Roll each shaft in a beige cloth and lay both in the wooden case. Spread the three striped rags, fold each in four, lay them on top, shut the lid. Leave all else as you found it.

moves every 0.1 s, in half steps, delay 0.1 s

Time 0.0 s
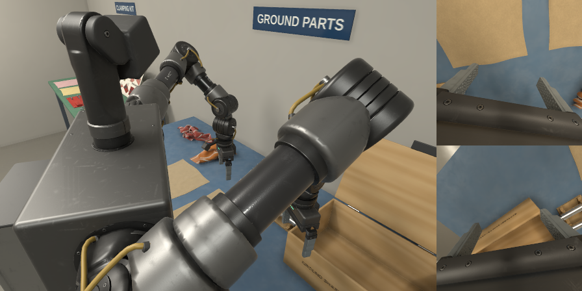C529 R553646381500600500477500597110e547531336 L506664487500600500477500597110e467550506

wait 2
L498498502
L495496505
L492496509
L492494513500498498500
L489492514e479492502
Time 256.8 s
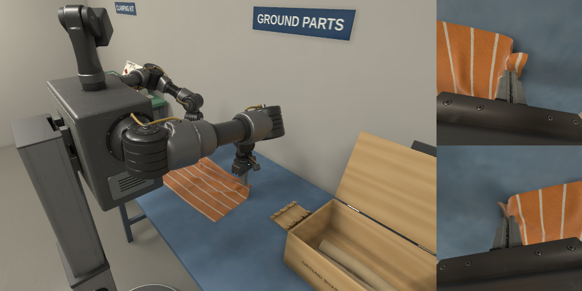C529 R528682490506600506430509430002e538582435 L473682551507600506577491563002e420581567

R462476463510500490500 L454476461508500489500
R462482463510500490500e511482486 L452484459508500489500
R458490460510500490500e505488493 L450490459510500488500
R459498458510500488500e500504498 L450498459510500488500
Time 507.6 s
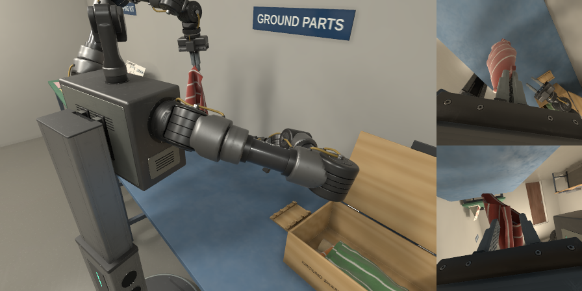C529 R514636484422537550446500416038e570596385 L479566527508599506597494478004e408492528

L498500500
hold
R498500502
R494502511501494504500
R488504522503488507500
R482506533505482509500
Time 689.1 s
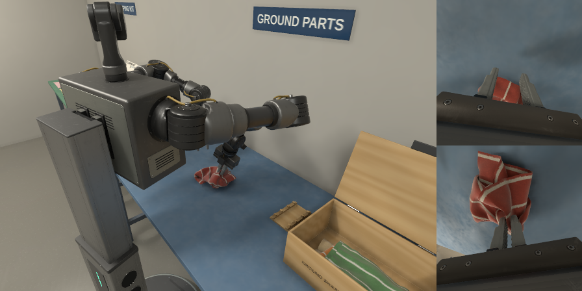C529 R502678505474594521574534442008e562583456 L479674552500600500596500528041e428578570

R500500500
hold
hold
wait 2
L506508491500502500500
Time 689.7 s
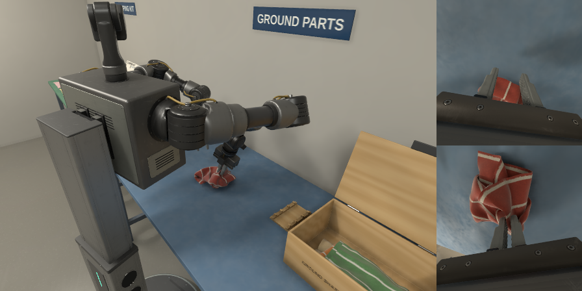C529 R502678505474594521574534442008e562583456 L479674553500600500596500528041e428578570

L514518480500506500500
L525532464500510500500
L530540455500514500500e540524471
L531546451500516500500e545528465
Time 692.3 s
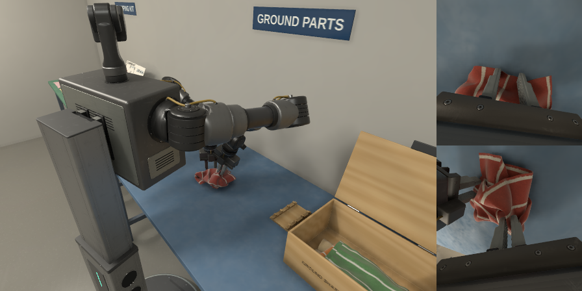C529 R502678505474594521574534442008e562583456 L490697535500600500599500513032e443595555

hold
L498504502502500500495
hold
hold
L498504500500500502500
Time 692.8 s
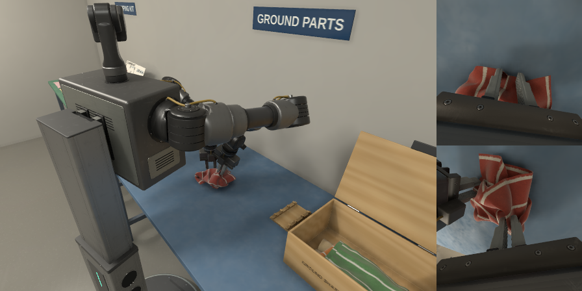C529 R502678505474594521574534442008e562583456 L490697535501600500599499513027e443595555

L498504500500500502495
hold
hold
hold
L498504502500500500495
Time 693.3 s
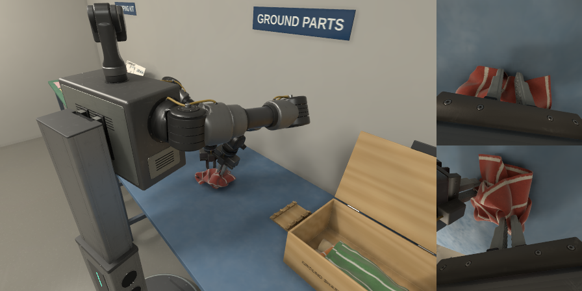C529 R502678505474594521574534442008e562583456 L490697535500600500599500513022e443595555

hold
hold
L498504500500500502500
L498504500500500502495
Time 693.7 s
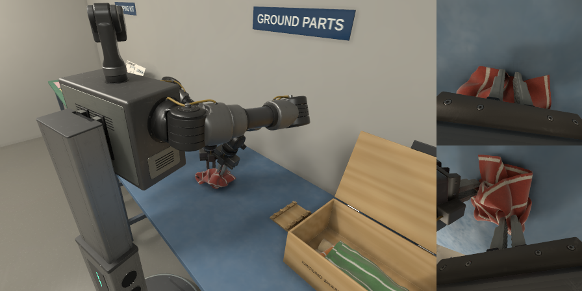C529 R502678505474594521574534442008e562583456 L490697535501600500599499513017e442595555

hold
hold
hold
L498504502500500500494
L498504502500500500494
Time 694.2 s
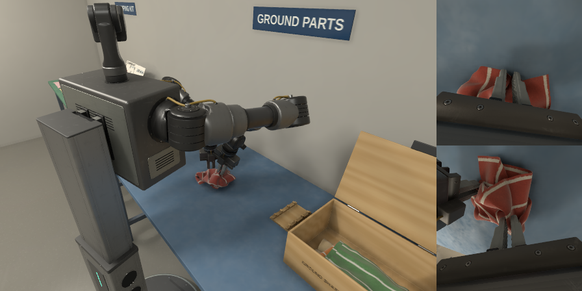C529 R502678505474594521574534442008e562583456 L490697535500600500599500513012e443595555

hold
L500504500500500502495
hold
hold
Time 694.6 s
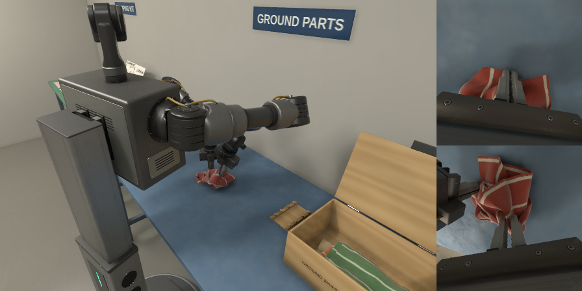C529 R502678505474594521574534442008e562583456 L490697535500600500599500513003e443595555

hold
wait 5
R506490499 L498490502500498500500
R513480496 L496476501500496498500
R517472497 L496462501498494498500
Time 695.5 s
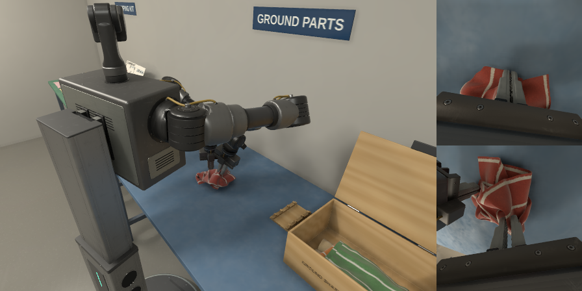C529 R502677505474594521574534442008e562583456 L490696535500600500599500514002e443595555

R517470495498500498500e507466493 L494458499496494497500
R519468495 L494456497496492497500
R521468498497500495500 L494456499498492498500
R522466500497500495500 L494452497496486497500
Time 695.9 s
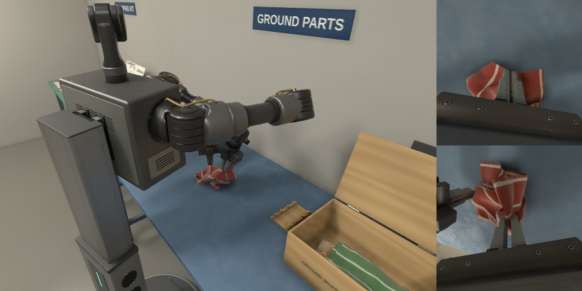C529 R506671504475595520574533442008e564577454 L489688535503600498598498519002e440590559

R524464500495500495500 L495450493494480497500
R528462503495500495500 L494446491493474495500e478470522
R528462503495500495500 L492446488491472494500
R528460503497500495500 L492442490491472494500
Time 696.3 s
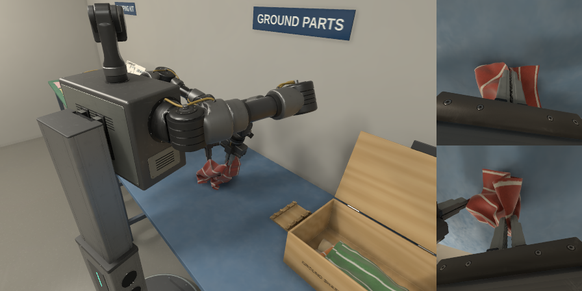C529 R511664505478596518576528441008e565570453 L488678534506600496594496533002e436585563

R528460503497500495500 L492444488491472496500
R528460503495500495500 L494442489491472496500
R528462503495500495500 L494444489492472497500
R528460505495500495500 L496444487492472497500
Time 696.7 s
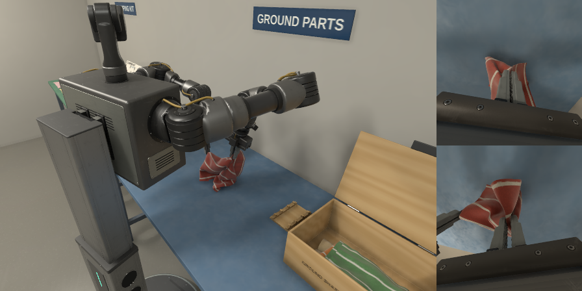C529 R517656505481597515576524440006e565563451 L486667531511599491586495550002e431580568

R528460505497500495495 L497444485492472497500
R527460507497500495500 L499444484492474499500
R528462505497500495500e492460497 L501446482494476499500e497464504
R525460507495500495500e492460499 L503446482494476501500e502452498
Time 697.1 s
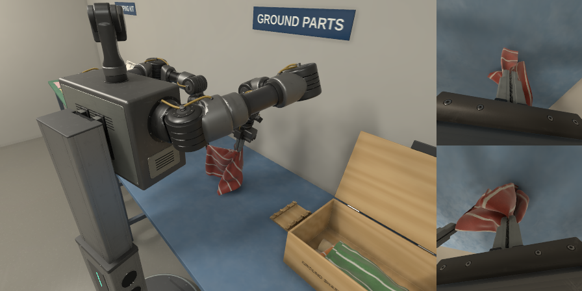C529 R522648506484598513577520440002e564556450 L486655528514598488575497566002e427575570

R527460507497500493500e492464499 L505446481494476501500e503444496
R525460507497500495500 L504444480494476501500e503450494
R526464505497500495500 L504446480494476501500e501460496
R524466504497500495500 L503452482494480499500e499466496
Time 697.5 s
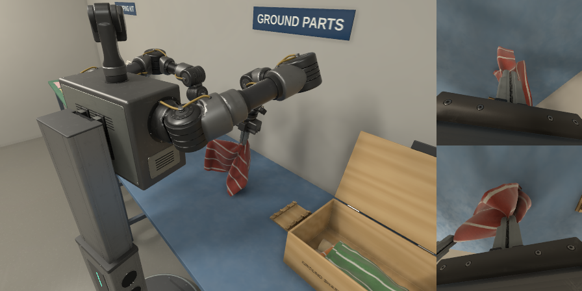C529 R528640507487599510578517439002e563549450 L486644525516598487563499577002e428565569

R518472503497500495500 L504462487494484499500e496466497
R509484504 L501478492496490499500
R504494503
hold
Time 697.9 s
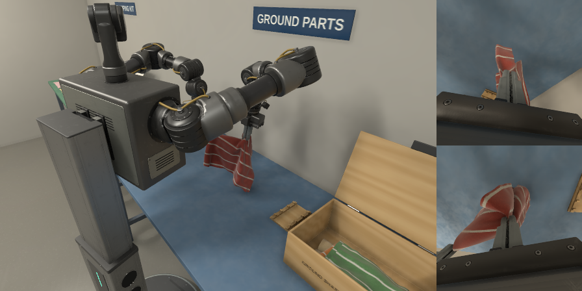C529 R531636508489599509578514439002e562545449 L487638522518597486555502583002e428558569

hold
hold
hold
hold
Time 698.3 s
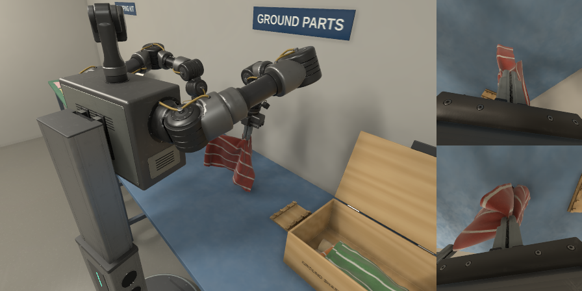C529 R531636508489599509578514439002e562545449 L487638522518597486555502583002e427558569

hold
hold
hold
hold
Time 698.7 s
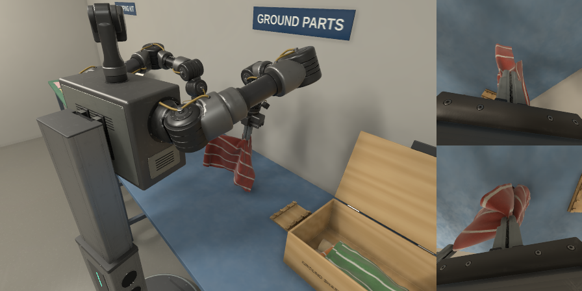C529 R531636508489599509578514439002e562545449 L487638522518597486555502583002e427559569

hold
hold
hold
hold
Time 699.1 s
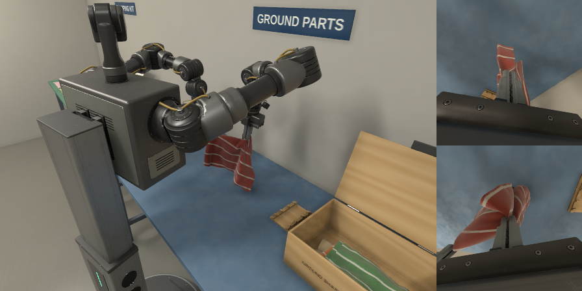C529 R531636508489599509578514439002e562545449 L487638522518597486555502583002e427559569

hold
hold
hold
hold
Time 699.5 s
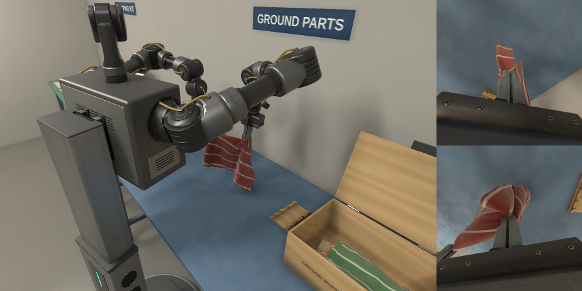C529 R531636508489599509578514439002e562545449 L487638522518597486555502583002e427559569

hold
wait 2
R504510503 L503510505
R507520507 L506520509
R510528514 L512526514
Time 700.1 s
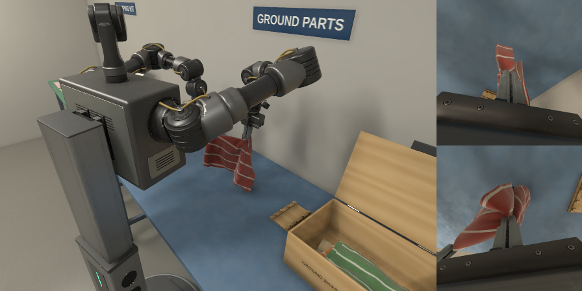C529 R531636508489599509578514439002e562545450 L487639523518597486555502583002e428559569

R515526519 L515522519
R520520524 L520516524
R523512529500500498500 L523510529
R525508533 L525506533
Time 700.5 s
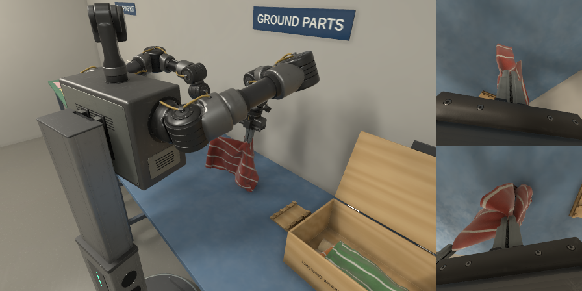C529 R534641512489599508578514439002e561549452 L490643526518597486555502583002e428562569

R525506533498500498500 L525506533
R527506533498500498500 L525506533
R526506535 L527506533
R526508535498500498500 L527504533
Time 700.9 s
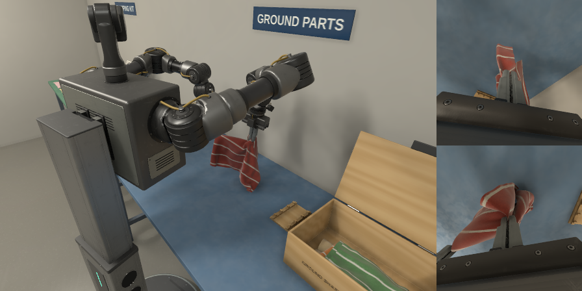C529 R539643518490599508578512439002e559550457 L495645533518597486555502583002e429563568

R527508533 L527504533
R525506531498500498500 L523504531
R522504526 L519506528
R513502517 L513504517
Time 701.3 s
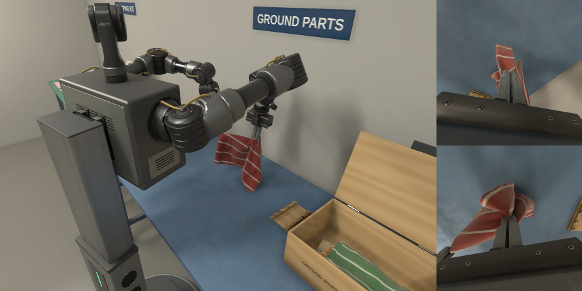C529 R544644525491599507578511439002e556552463 L500645539518597486555502583002e431564567

R507500507500502498500
L500498500
R498500498500500498500
hold
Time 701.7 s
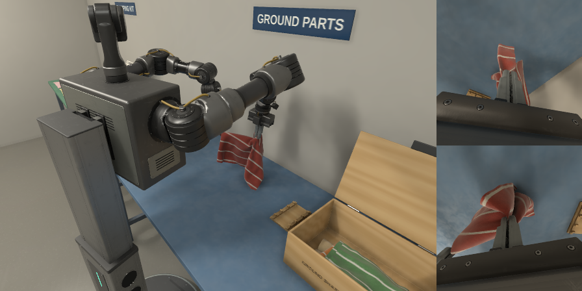C529 R546645527492599507578510438002e554553465 L502646542518597486555502583002e432564567

hold
hold
hold
hold
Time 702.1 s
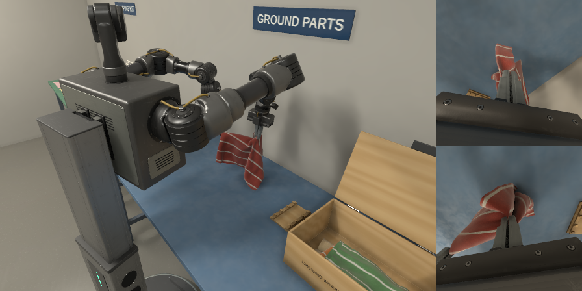C529 R546645527492599507578510439002e554553465 L502646542518597486555502583002e432564567

R500498500
hold
hold
hold
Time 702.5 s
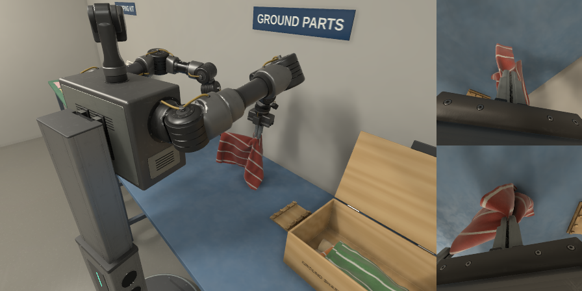C529 R546645527492599507578510439002e554553465 L502646542518597486555502583002e432564567

hold
hold
hold
hold
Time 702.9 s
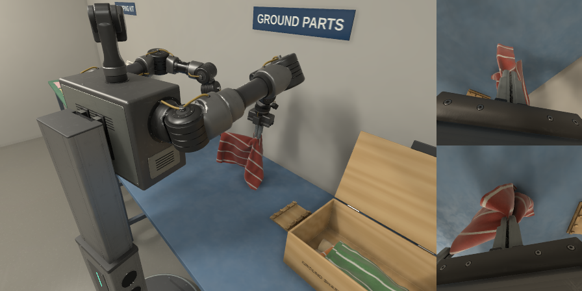C529 R546645527492599507578510439002e554553465 L502646542518597486555502583002e432564567

R491510503 L491504503e498494500
R483518505 L483510505502500502500
R475526506 L474514510
R472524507e491510515 L472512511502502500500
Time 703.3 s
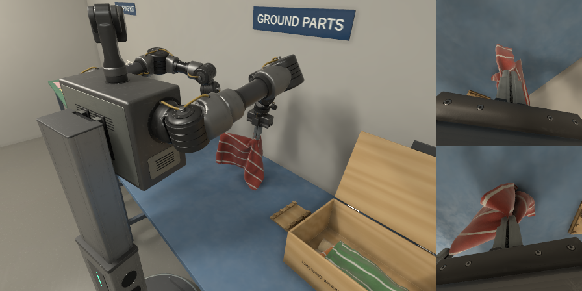C529 R544647528492599507578510439002e554554466 L501647542517598486555502583002e431564567

R466528508 L465512512
R462528509 L463512512500502502500
R457532511502500502500 L459514513500502502500
R459530511 L457514511502502502500
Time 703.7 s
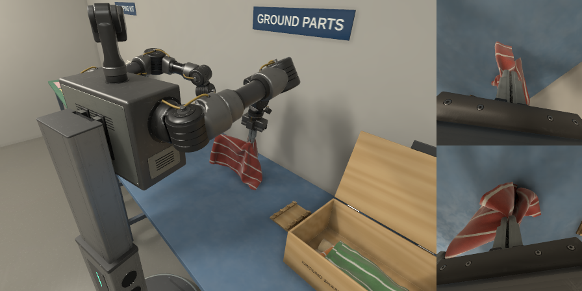C529 R538652529492599506578510439002e552557469 L494649544517598487556501583002e426565570

R459532511 L457514513
R458532509 L459514511502502502500
R457530511 L457512513
R457530511 L457512511
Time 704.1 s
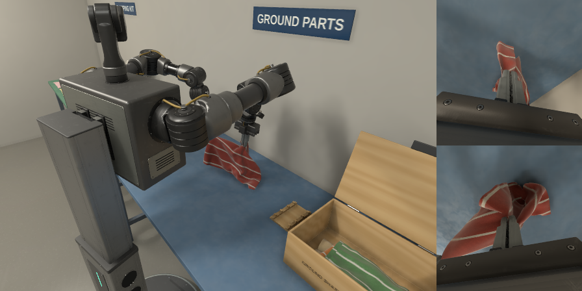C529 R530658532491599507578511439002e550562473 L486652547516598488558501582002e420567574

R459530511502500500500 L459512511502502500500
R458534509 L462514509
R458534509 L462514507502502502500
R460534507 L464512508
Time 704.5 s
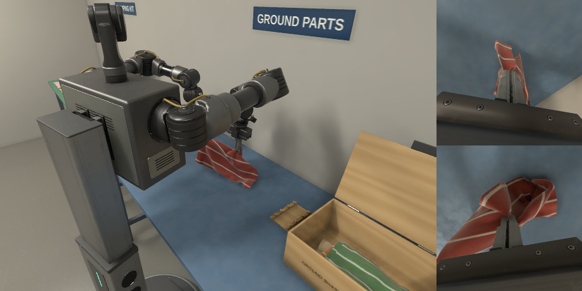C529 R521665534491599508578512439002e546567477 L478655549515598488559500581002e413568577

R460534509 L464510506500502502500
R462534507 L466508506500502500500
R460536507500500502500 L467506502502502500500
R462534507 L471502503502502502500
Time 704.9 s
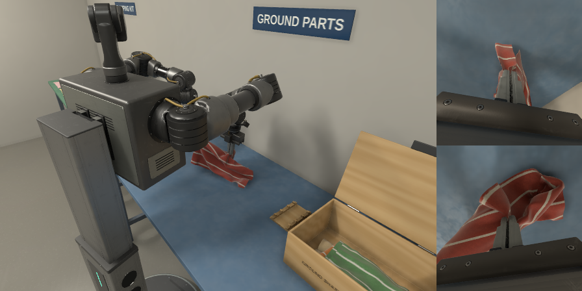C529 R513672535491599508578512439002e542573481 L471657550514598489560501580002e407569579

R460534507502500500500 L473500501502502502500e483490505
R460534507 L474498499
R460536507 L474498497502502500500
R460534509 L476500496
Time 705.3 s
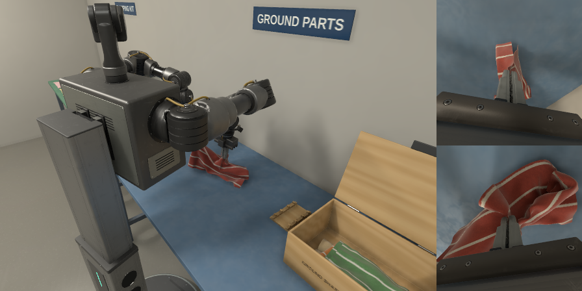C529 R506678537490599509578513439002e537578484 L466658551513599490561500579002e403568580

R464532508e471520517 L480500498500502502500
R470526507502500502500 L484500497500502502500
R483516503
L496500497
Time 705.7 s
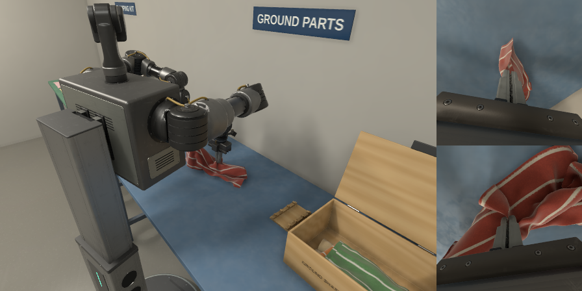C529 R498685539490599509578513439002e532583487 L461658550512599490562500579002e401568581

hold
hold
hold
hold
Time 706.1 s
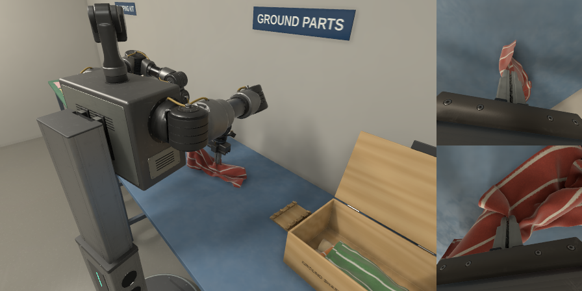C529 R498686539489599509578514439002e532584487 L461658550512599490562500578002e400568581

hold
hold
hold
L500498500
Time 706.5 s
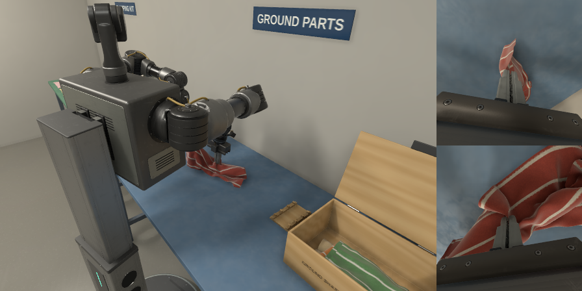C529 R498686539489599509578514439002e532584487 L461658550512599490562500578002e400568581

hold
hold
L500500500
hold
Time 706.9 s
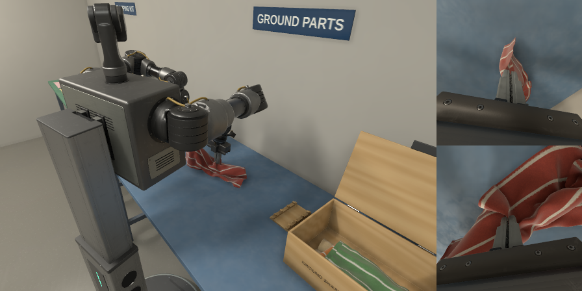C529 R498686539489599509578514439002e532584487 L461658550512599490562500578002e400568581

hold
hold
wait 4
R500500500498500500512
hold
